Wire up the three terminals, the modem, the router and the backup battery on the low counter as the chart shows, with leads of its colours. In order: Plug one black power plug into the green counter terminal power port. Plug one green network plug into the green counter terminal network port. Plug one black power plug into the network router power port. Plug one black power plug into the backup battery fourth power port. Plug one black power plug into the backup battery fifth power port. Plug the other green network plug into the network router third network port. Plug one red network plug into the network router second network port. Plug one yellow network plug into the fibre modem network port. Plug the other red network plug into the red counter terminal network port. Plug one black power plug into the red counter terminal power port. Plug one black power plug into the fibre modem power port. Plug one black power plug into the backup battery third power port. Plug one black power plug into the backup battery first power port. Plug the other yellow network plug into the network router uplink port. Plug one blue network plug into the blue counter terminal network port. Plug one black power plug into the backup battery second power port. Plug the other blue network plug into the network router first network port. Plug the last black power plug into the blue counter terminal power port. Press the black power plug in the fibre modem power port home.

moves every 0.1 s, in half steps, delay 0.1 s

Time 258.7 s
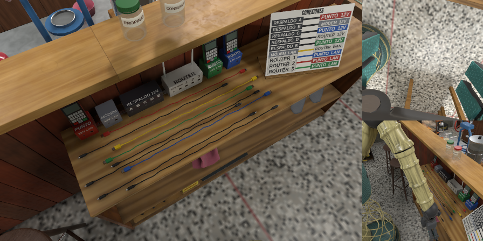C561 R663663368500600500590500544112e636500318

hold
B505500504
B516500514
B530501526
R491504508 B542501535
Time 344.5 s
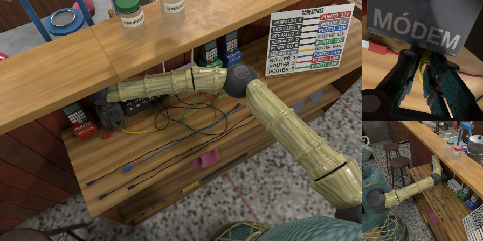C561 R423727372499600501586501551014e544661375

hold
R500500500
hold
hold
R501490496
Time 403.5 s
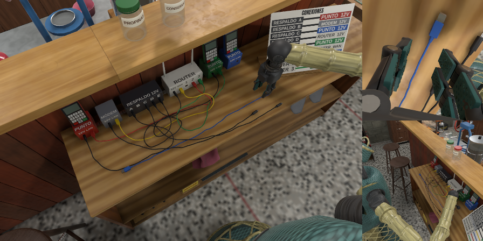C561 R587723412500600500557500418042e699663367

R518508501500510500500
hold
hold
hold
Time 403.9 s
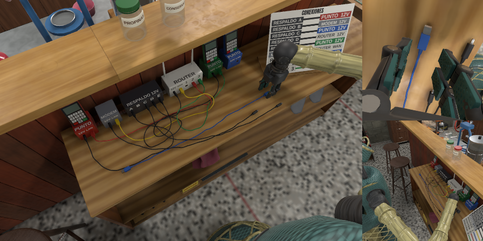C561 R591725413499600500551500414042e702664364

R500498500
hold
R500498500
hold
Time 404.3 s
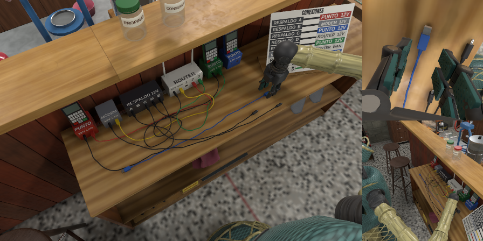C561 R592725413500600500551500414042e702664364

hold
R498510501500502500481
R497524503
R497534503
R498534501501502498500
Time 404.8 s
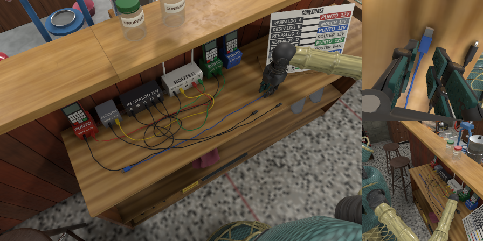C561 R591728413500600500550500413023e702665364

R498528499
R498520499500500500500
hold
R500500500
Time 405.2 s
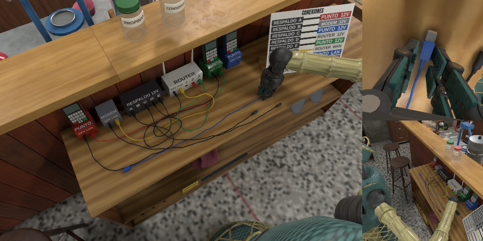C561 R591734414500600500549500413023e701665365

R500498500500500500477
hold
hold
R499500498
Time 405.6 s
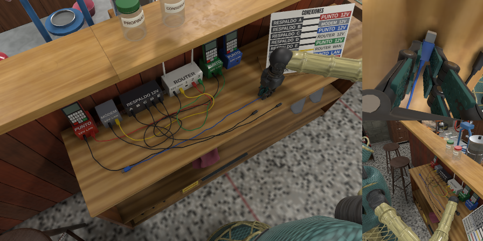C561 R591734414500600500549500413014e701665365

hold
hold
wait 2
R498482499500498500500
R495466503500494500500
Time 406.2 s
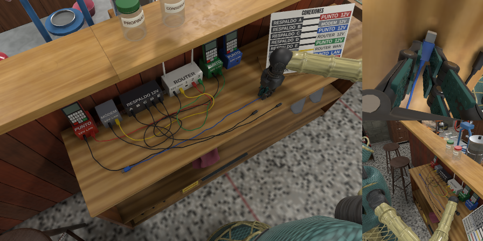C561 R591734414500600500549500413014e701665365

R490464507500482500500
R484476512500470500500
R481488515500466500500
R483494516500464500500e481500515
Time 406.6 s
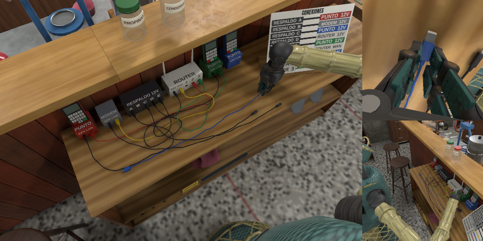C561 R588727416500600500563500422014e699664367

R481494515500464500500e481502515
R481496515500464500500e483502514
R481494515502464501500
R482496513502464501500
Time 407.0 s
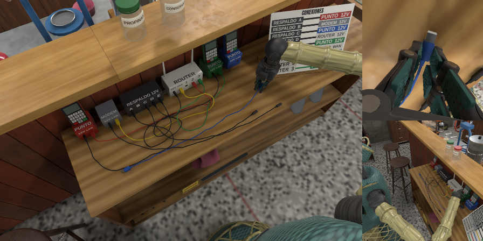C561 R585726419500600500582500443014e695664370

R481494515500464500500
R482496518500464500500
R482496520500460500500
R481494522500454500500
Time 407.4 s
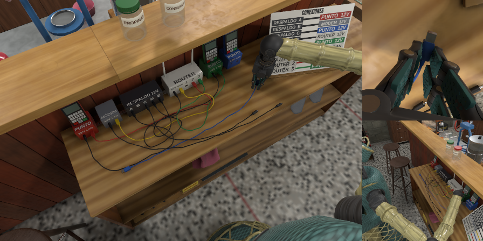C561 R581726423500600500595500468014e691663373

R481492528500448500500
R482492534502442501500e474502517
R482492539502438501500
R484496541500436500500
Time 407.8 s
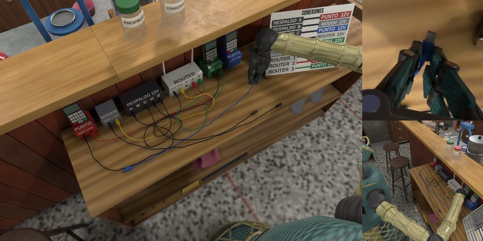C561 R577724430500600500600500509014e686662376

R483498551500442500500
R483502560502454501500
R485510560502472501500
R490514555502486499500
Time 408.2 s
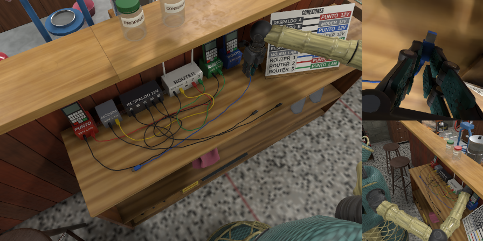C561 R573724442500600499588500547014e678661381

R492512543e473506513
R494506527e483506508
R499502512e493506504
R499498504
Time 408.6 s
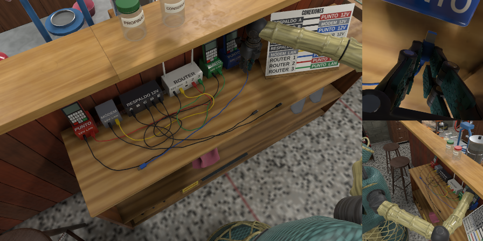C561 R571727450500600500586500550014e672662384

hold
hold
hold
hold
R499498498
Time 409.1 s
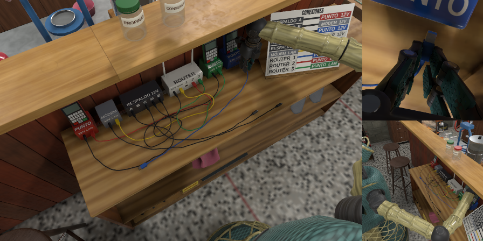C561 R571727451500600500587500550014e672662384

R499498498
R499498498
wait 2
R493498504
R485498510498500499500
R483498514
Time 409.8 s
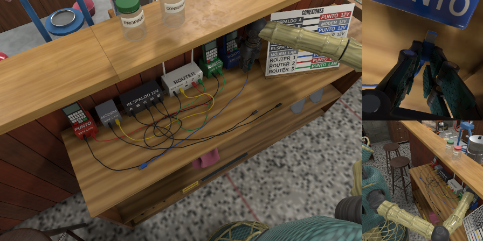C561 R571727451500600500587500550014e671662384

R487498517
R489498516
R490500514
R489500518
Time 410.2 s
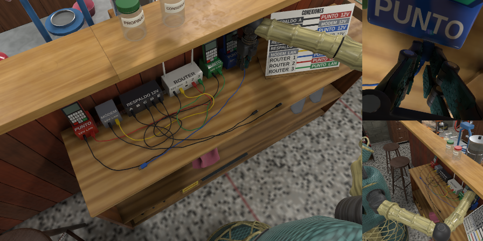C561 R568727454501600499586500550014e667661386

R489500518
R492500514
hold
hold
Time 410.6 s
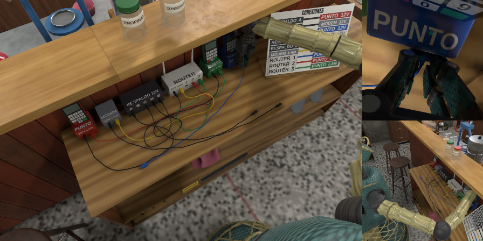C561 R567727456501600498587500550014e664661387

R499500502504500501500
R501500496
R501500496
hold
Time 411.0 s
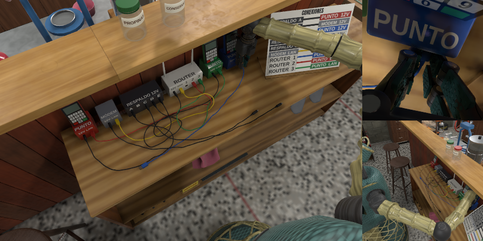C561 R567727456501600500587499550014e665661387

hold
R499498498500500500510
R499498498500500500509
hold
hold
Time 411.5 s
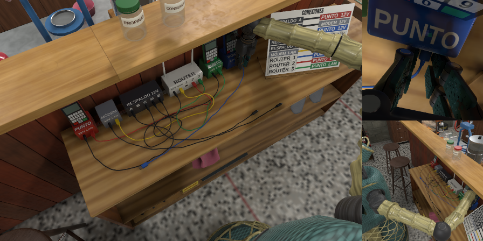C561 R567727456501600500587499550024e665661387

hold
hold
R501490496
R503474490
R509470469500504500500e524500490
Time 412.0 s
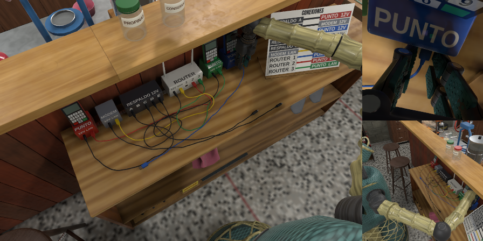C561 R567726455501600500587499550023e666660387

R518482437500512500500
R528490412500524500519
R530488396499540502500
R523480398499552502500e560502465
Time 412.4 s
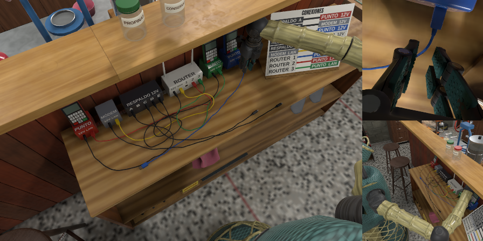C561 R571722443501600501591499541026e675660382

R516474415498562499500e545506474
R509472426498566499500
R505474426498568499500
R498484414498568499500
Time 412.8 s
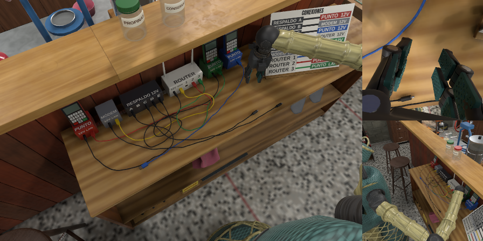C561 R575717424500600501600500498042e686660376

R492498400498568499500
R488514397498564499500
R490526405498560499500e510512493
R494534421498552499500
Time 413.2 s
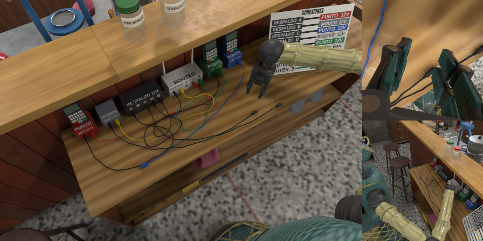C561 R575717404500600501586500450042e691660372

R496532436498542499500
R498524451498530501500
R497518466498520501500
R497510480500512500500
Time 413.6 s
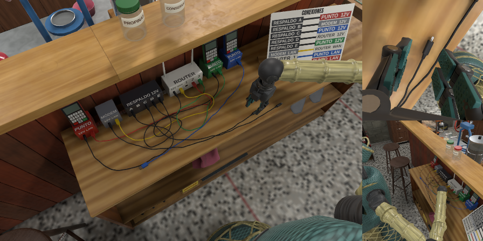C561 R574723389500600500566500425042e693662371

R498502491500506500500
hold
hold
R500500500
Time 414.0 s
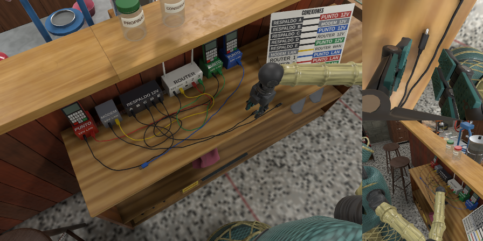C561 R574725387500600500561500421042e693662371

hold
hold
R500502500
hold
hold
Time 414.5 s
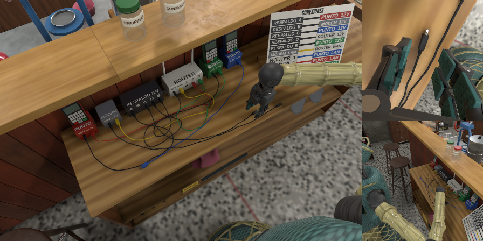C561 R574725387500600500561500421042e693662371

hold
R498510501500502500478
R495524503500504500500
R495534503
R496534501500502500500
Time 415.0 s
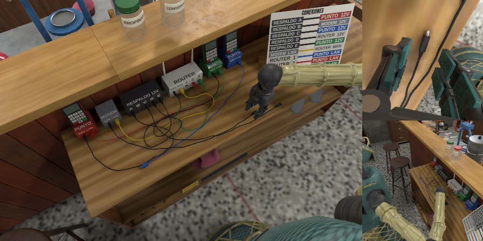C561 R573728387500600500560500420042e693663371

R498526499500502500500
R498518499
R498510499
hold
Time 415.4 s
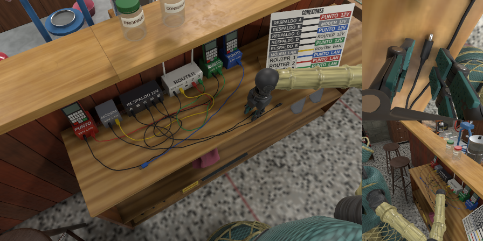C561 R573734388500600500559500419023e692664372

hold
R501498498500500500480
hold
hold
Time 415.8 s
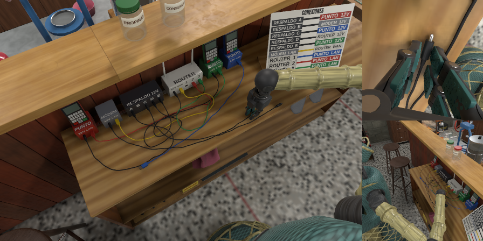C561 R573734388500600500559500419011e692664372

hold
hold
hold
R496482499
R490464497500498500500
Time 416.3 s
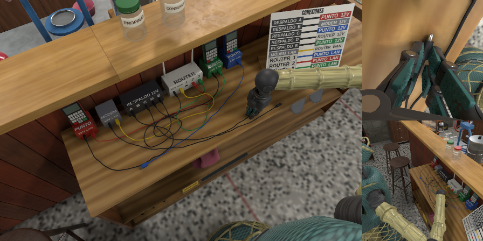C561 R573734387500600500559500419011e692664372

R468452495500490500500e474490517
R440448493500482500500e451486534
R415448490501474498500e421474548
R400448485500468500500e401472553
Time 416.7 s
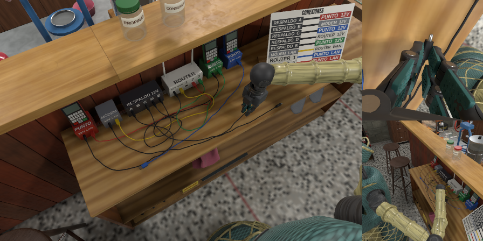C561 R564724386500600500566500425011e686661376

R391456481500466500500e393476552
R386470477500464500500
R384484475499460502500
R386494471499458502500e387488536
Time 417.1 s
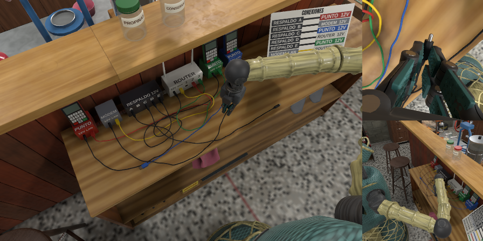C561 R540715382501600500584499446011e663655387

R386498469501458502500e383494530
R384500468501458502500e384494525
R384500470499458502500e384494518
R386500471499458502500e382496511
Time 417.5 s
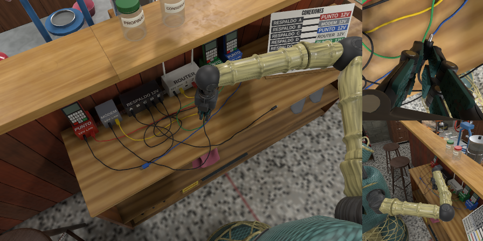C561 R514715375501600500597499476011e636652394

R385502473501458502500e384498506
R384506477501458502500e381506501
R385512487499454502500e385512496
R385520500499452502500e388516490
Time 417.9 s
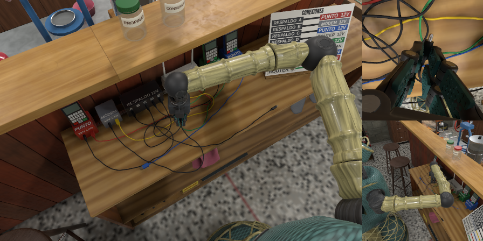C561 R489715369501600499600499509011e609652395

R390528514501452502500e396520486
R396532522501454502500e407518483
R410532530501464502500e422522483
R427528537503476503500e436524485
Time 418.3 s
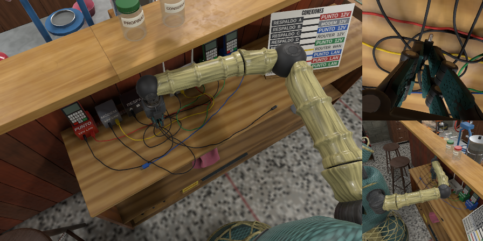C561 R465722372501600499590499543011e586656392

R445524540503488503500
R458520538501496502500
R470514531
R481508524
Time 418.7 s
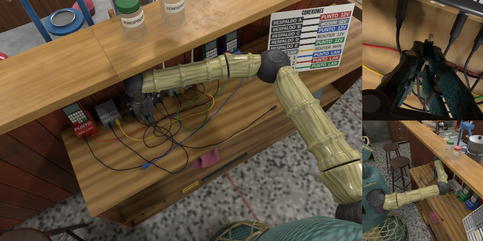C561 R453726379501600499586500550011e573660389

hold
R501502504
hold
hold
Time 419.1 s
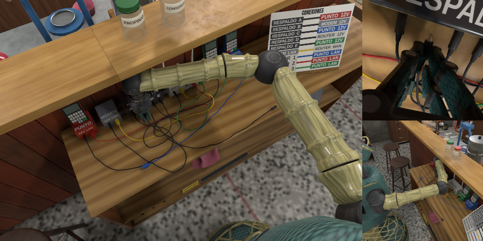C561 R451727381500600500587500550011e571660388

R492500506500498500500e490506497
R486498511e485510496
R486498513
R489498516
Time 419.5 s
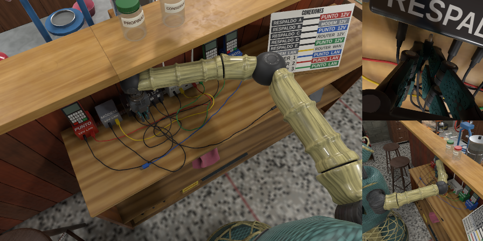C561 R449727383500600499586500551011e570661388

R492500514
R492500514
R491500518
R491502518
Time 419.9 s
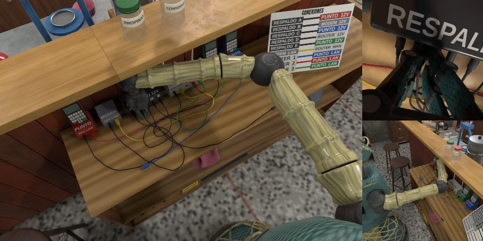C561 R448727385501600499586500551011e568661387

R491502516
hold
hold
R499502504
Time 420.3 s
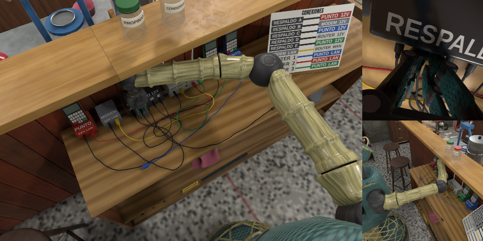C561 R447727386501600499586500551011e567661387

R501502498
hold
R501500498
hold
hold
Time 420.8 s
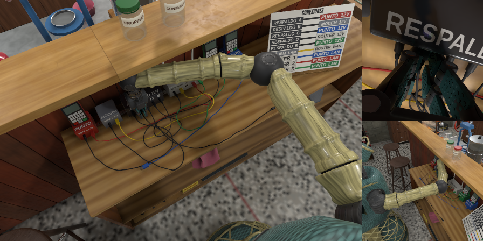C561 R448727386500600500586500551011e568660387

R501500498500500500510
hold
R500500500
hold
hold
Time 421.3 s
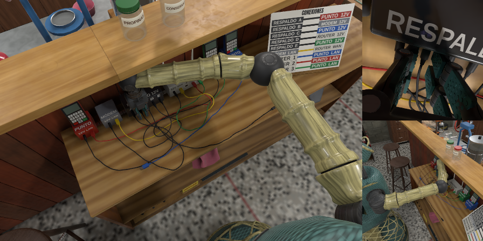C561 R448727386500600500586500551021e568660387

hold
R501492496e502502501
R502476492500498500500e504496501
R511472476500494500500e513486504
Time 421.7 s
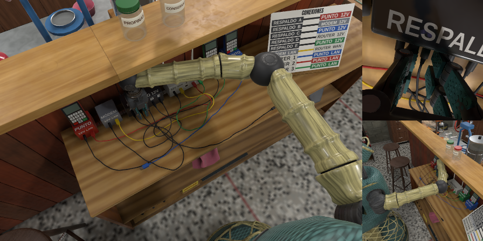C561 R448726386500600500586500551021e568661387

R523480448500488500500e519488508
R531492422500478500521e522496509
R534498404500466500500e525492507
R530500405500456500500e515494504
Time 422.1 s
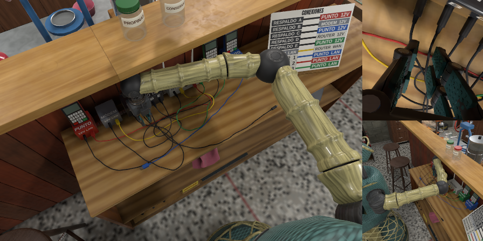C561 R453723373500600500579500562031e572658389

R519500420498444499500e504500501
R509502432499436498500e492504498
R503506438499436498500e487508496
R502504442498436499500e485508496
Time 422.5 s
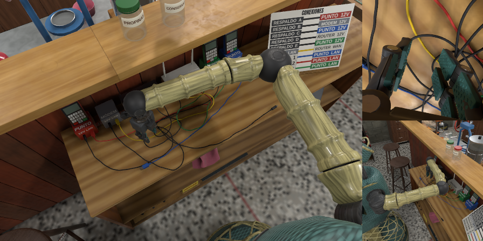C561 R457723356500600501545500589042e573658389

R502502442498436499500e488506497
R502502442500438500500e487504496
R502504442500438500500e481500492
R502504444498440499500e481504492
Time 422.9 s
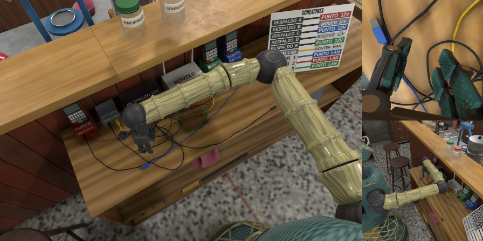C561 R458724343500600500499500600042e570659388

R504502451498448499500e483504493
R503500461500456500500e485502494
R502504465500464500500e490508497
R499500475498472499500
